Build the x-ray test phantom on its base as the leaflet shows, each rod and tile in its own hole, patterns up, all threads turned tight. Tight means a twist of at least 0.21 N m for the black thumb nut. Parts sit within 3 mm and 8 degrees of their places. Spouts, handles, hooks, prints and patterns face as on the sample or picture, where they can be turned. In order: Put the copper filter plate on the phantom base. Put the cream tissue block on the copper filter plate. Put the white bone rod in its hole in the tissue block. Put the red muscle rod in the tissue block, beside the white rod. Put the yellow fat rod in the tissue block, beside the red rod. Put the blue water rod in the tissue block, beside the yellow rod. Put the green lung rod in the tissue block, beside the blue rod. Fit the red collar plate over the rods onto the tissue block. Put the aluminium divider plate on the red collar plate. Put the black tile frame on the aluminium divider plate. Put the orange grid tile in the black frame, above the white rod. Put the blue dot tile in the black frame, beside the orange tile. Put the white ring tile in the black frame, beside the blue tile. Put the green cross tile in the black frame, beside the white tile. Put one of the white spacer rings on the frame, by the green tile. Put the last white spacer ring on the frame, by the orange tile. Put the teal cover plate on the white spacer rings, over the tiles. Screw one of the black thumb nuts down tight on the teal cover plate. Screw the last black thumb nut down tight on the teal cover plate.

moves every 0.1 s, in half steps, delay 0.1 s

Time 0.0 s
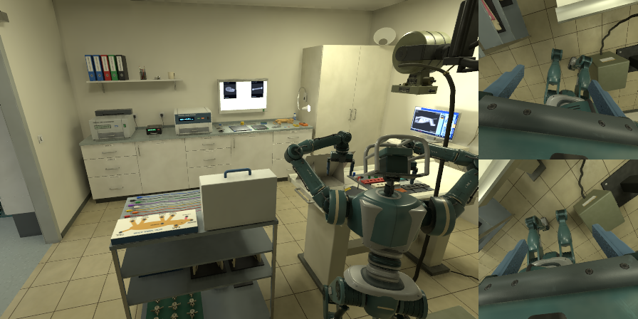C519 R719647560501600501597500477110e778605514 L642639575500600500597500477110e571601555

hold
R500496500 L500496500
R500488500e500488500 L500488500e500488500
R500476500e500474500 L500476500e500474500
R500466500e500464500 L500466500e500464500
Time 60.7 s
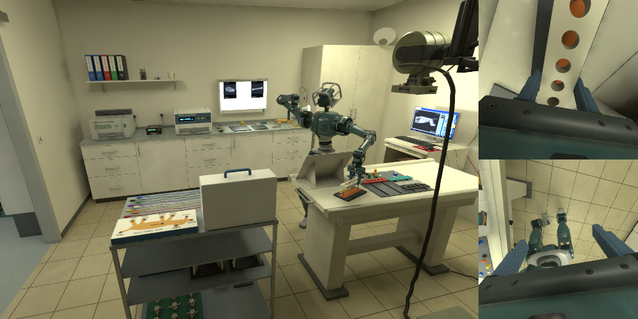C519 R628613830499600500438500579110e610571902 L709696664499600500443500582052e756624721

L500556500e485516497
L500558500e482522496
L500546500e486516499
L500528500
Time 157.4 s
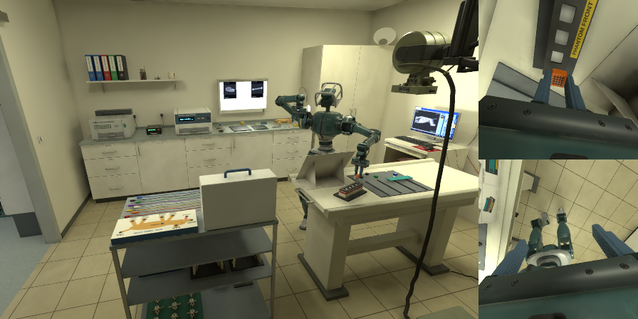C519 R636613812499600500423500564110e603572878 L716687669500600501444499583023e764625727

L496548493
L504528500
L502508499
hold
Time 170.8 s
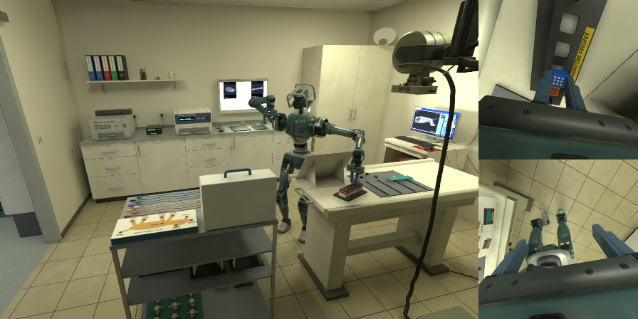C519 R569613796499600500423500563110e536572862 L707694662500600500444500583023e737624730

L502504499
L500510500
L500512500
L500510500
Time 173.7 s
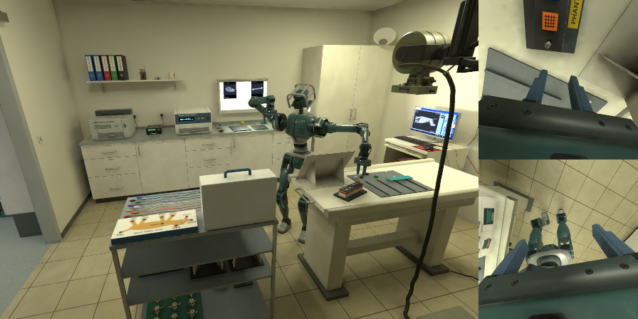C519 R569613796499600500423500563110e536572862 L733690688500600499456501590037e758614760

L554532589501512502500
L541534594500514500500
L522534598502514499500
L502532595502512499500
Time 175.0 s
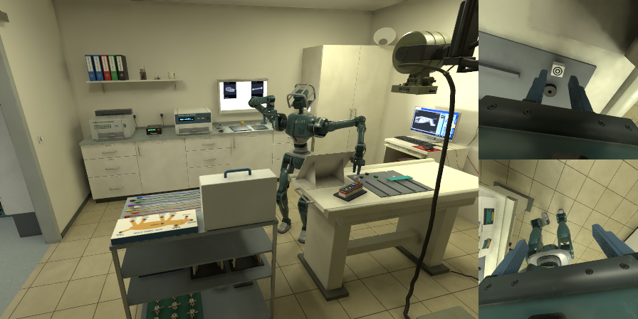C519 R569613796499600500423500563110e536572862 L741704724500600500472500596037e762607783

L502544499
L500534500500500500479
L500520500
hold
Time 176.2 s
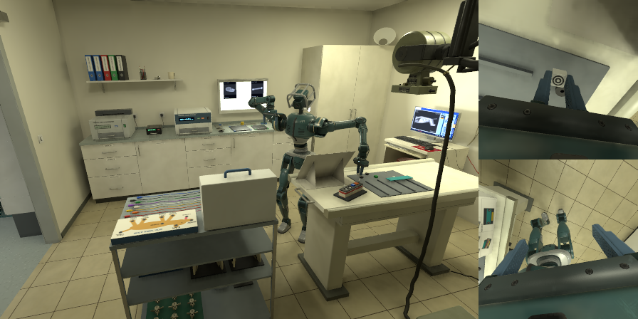C519 R569613796499600500423500563110e536572862 L747700713500600500468500595023e762609776

L462460402500488500500
L442460408500488500500
L430462415499488498500
L425464418499488498500
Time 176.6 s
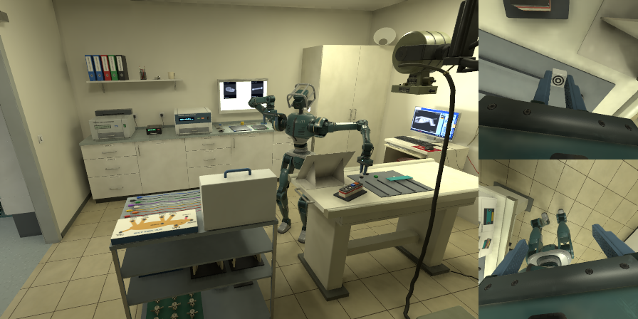C519 R569613796499600500423500563110e536572862 L737691692499600500460499592023e757613759

L421464420500488500500
L421464423500490500500
L419466424499490498500
L417468425497488499500
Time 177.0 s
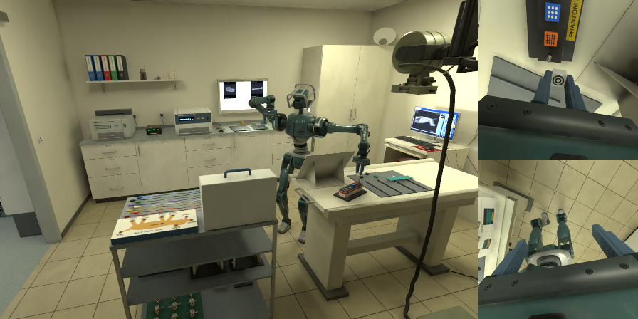C519 R569613796499600500423500563110e536572862 L719683675500600501452499588023e748618741

L419478424498490501500
L424496430500490500500e429520430
L444536449e441514448
L466570468497496499500
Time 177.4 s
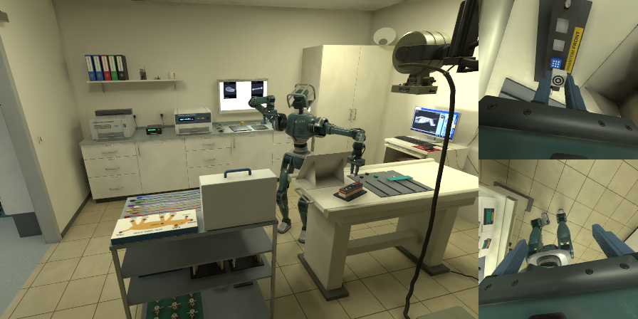C519 R569612796499600500423500563110e536572862 L702680659499600501445499584023e733623727

L485572485
L498554497
L503528501
L501510502
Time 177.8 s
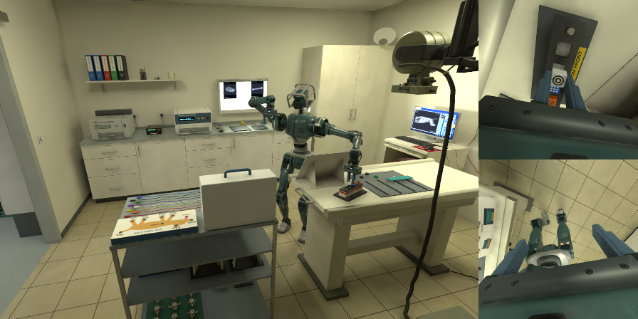C519 R569613796499600500423500563110e536572862 L699694657500600500444500583023e730626725

hold
hold
hold
L500504500
L499508498
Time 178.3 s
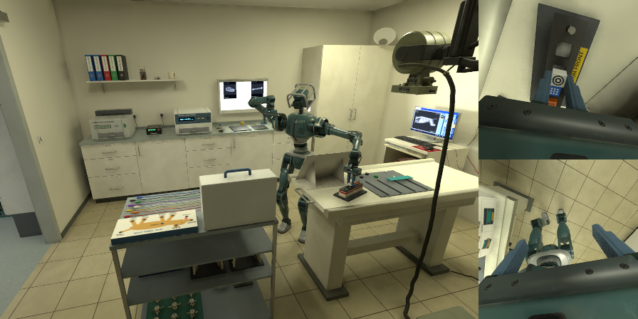C519 R569613796499600500423500563110e536572862 L699694657500600500444500583023e730626725

L497510499
L498510501501498502500
L498510501
L500510500500500500500
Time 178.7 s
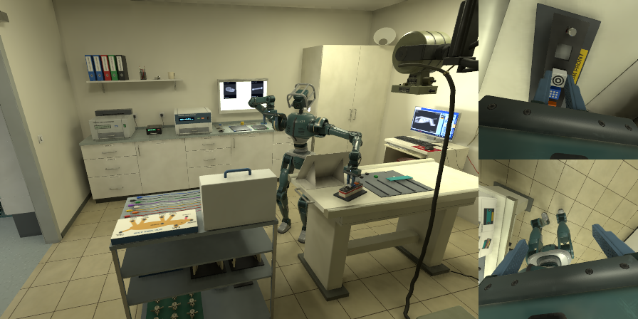C519 R569613796499600500423500563110e536572862 L699697657499600500443499583023e729627724

L500510500
L500510500
L500510500
L500514500
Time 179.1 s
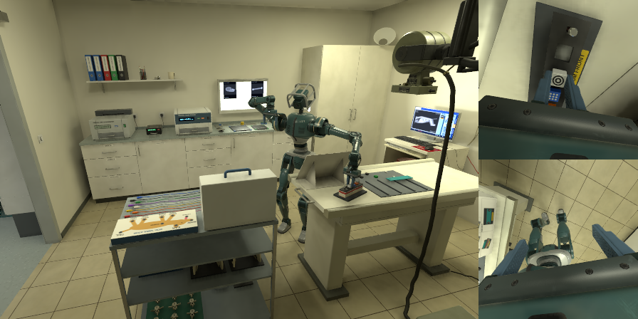C519 R569613796499600500423500563110e536572862 L699699657499600500444500583023e729627724

hold
hold
hold
L500502500500500500510
hold
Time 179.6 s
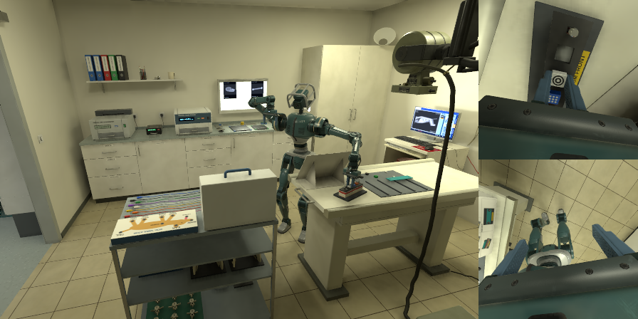C519 R569613796499600500423500563110e536572862 L699699657499600500444500583023e729627724

hold
hold
L500496500
L500476500
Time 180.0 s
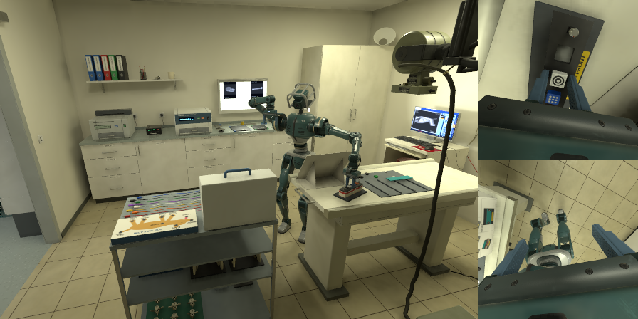C519 R569613796499600500423500563110e536572862 L699700657499600500444500583033e729627724

L503454501
L516430512500502500500
L532418525500504500500
L558446548500508500500
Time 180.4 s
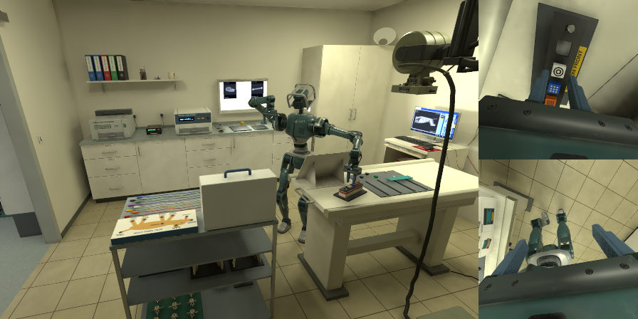C519 R569613796499600500423500563110e536572862 L701688658499600500445500583033e735623728

L581486567502510499504
L591510573503510501500
L592520575501512502500
L590524576500512500500e554476577
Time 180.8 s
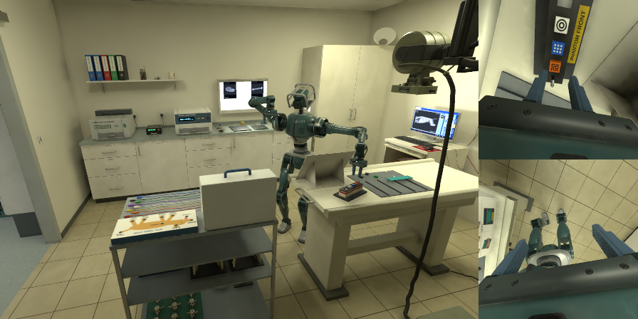C519 R569613796499600500423500563110e536572862 L719685673499600500451499587037e749617744

L590524576502512499500e543478574
L589524574501512502500e536476574
L591524573500510500500e530474575
L591524573500510500500e524484569
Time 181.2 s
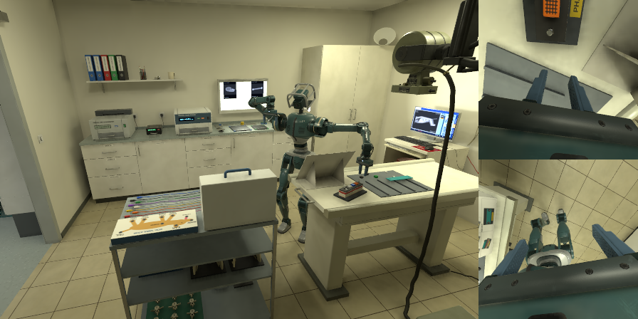C519 R569613796499600500423500563110e536572862 L739690689499600500459500591037e758612761

L589524574502512499500
L589524574502512499500
L591524573500510500500
L591524573500510500500
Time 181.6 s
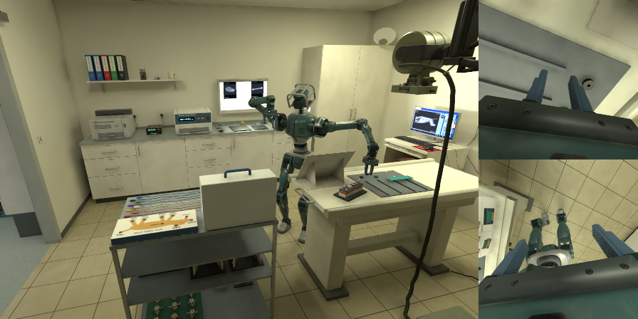C519 R569613796499600500423500563110e536572862 L759696706500600500467500594037e761609776

L591524573500512500500
L587522571500512500500e506510552
L580520566502510499500e505518545
L562516550502508499500e502516533
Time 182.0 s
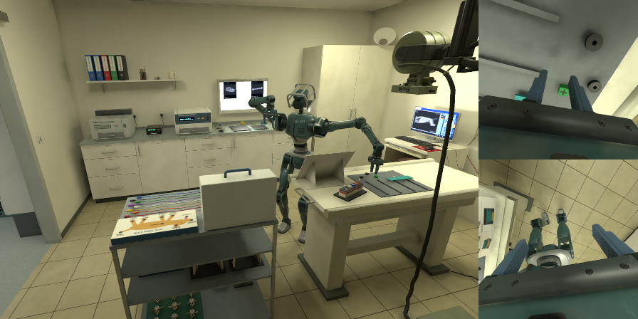C519 R569613796499600500423500563110e536572862 L779701721499600500475500597037e763611787

L542512534500506500500e502512520
L520506516e500504509
L507502505
hold
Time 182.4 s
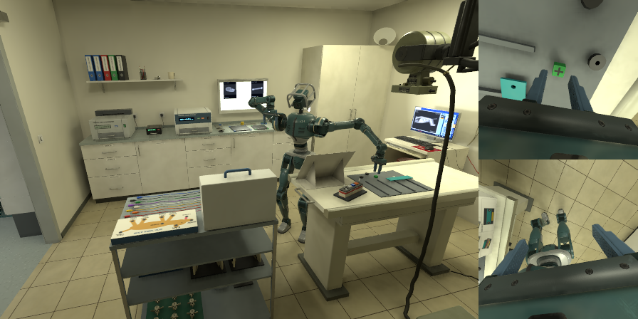C519 R569613796499600500423500563110e536572862 L786703728499600500479500598037e763613790

hold
L498520501
L498540501499500498500
L500544500
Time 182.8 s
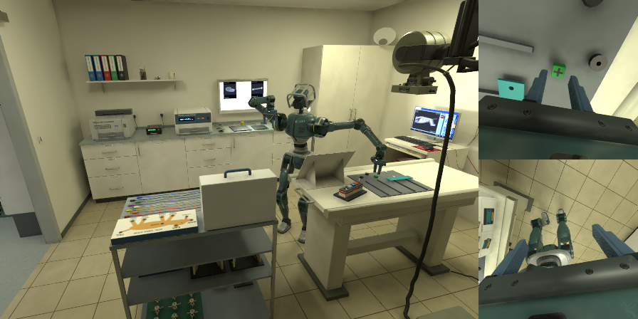C519 R569613796499600500423500563110e536572862 L786708728500600500479500598037e763615789

L500536500499500498479
L499520498
hold
hold
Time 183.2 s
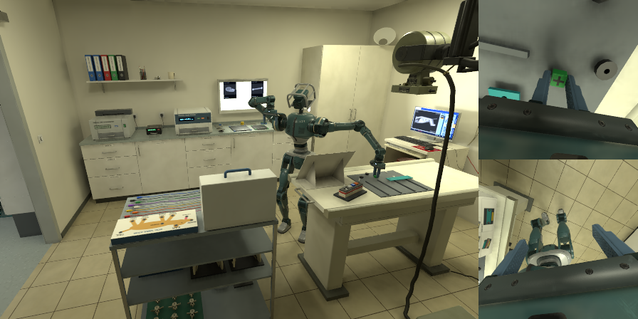C519 R569613796499600500423500563110e536572862 L786713728501600500479501598023e763617788

hold
hold
L499496498500500500492
L493484488500498500500
L485470474500496500500
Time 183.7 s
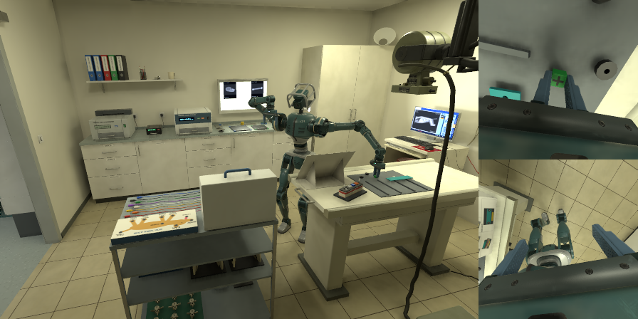C519 R569613796499600500423500563110e536572862 L786711727501600499478501598023e763616787

L472470454500496500500
L464476435500494500500
L458482420500492500500
L453484412500492500500
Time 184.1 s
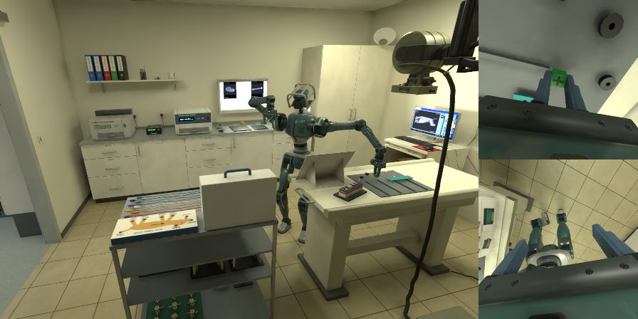C519 R569613796499600500423500563110e536572862 L778705713501600500473501596023e762614778

L447486404500492500500
L444486399500490500500
L442486395500490500500
L443484392499490498500
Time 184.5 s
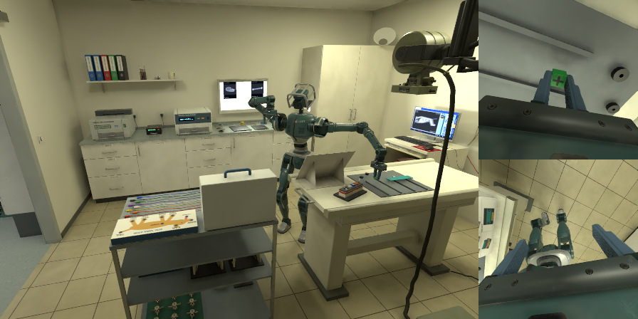C519 R569613796499600500423500563110e536572862 L766702691500600500467500594023e758617760

L441484393499490498500
L437484395500490500500
L433484400500490500500
L427484406499490498500
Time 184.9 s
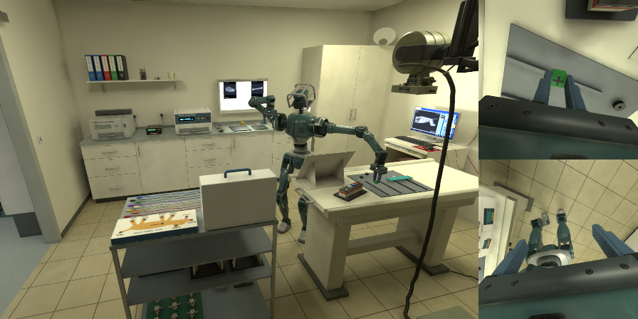C519 R569613796499600500423500563110e536572862 L752698668500600501459499591023e746621740

L418484413497490499500
L407484423497490499500
L398484440500490500500
L390484458500490500500e446498461
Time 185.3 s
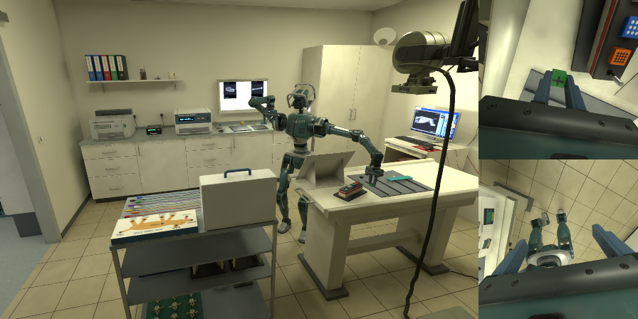C519 R569613796499600500423500563110e536572862 L732695652500600500452500588023e731624725

L384486480499492498500e466490475
L386488497500492500500e478488485
L402490504499494503500e485492490
L419492506499494503500e486498492
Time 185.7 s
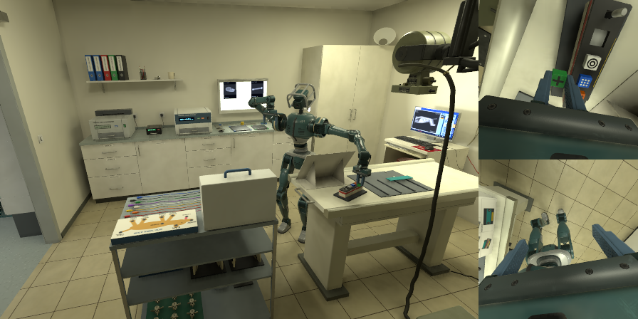C519 R569613796499600500423500563110e536572862 L708692649501600500447501585023e725622721

L429496508500496500500
L436502508500496500500
L447510504
L463516502500498500500
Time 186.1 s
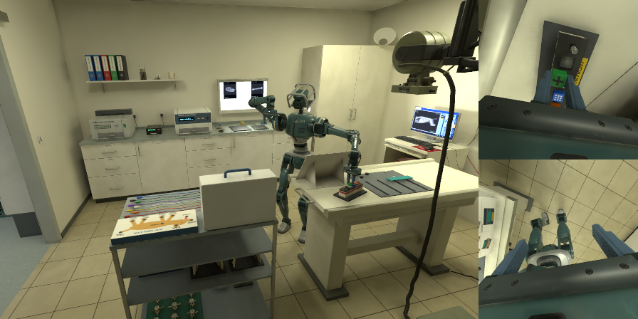C519 R569613796499600500423500563110e536572862 L693692651501600500445501583023e722623719

L480514502
hold
L500500500
hold
hold
